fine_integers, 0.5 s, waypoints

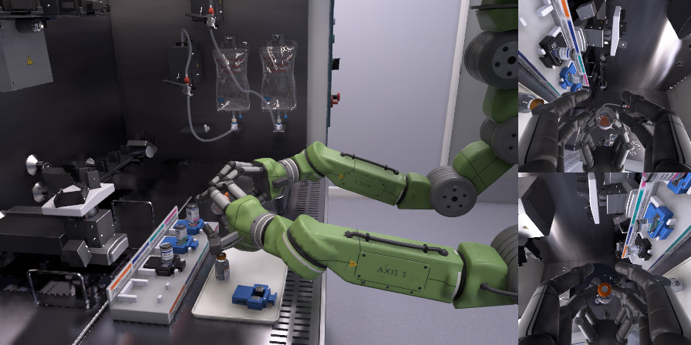R 635 -35 1063, 75 65 -10, -13 1 -99, 30, tips 18 -23 147, 18 23 147, -18 15 146, -18 -15 146. L 634 38 1063, 75 -65 -11, 14 -1 99, 45, tips 18 31 146, 18 -31 147, -18 -30 147, -18 30 146. Base. Camera 421 731 1401, 16 -93 -34, -99 -16 -3
63480,-3542,106338,-15110,7787,-5777,2987,1842,-2274,14668,1842,2313,14682,-1842,1509,14551,-1842,-1543,14584,63357,3831,106288,15292,7817,5824,4536,1842,3051,14638,1842,-3084,14680,-1842,-3021,14662,-1842,3048,14642,0,0,0

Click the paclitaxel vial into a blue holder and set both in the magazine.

63462,-3508,106295,-15207,7769,-5802,2972,1842,-2254,14701,1842,2319,14689,-1842,-339,13774,-1842,289,13816,63410,3416,106309,15299,7816,5825,4506,1842,3062,14637,1842,-3052,14606,-1842,-1921,14762,-1842,1948,14742,24,-4,-1
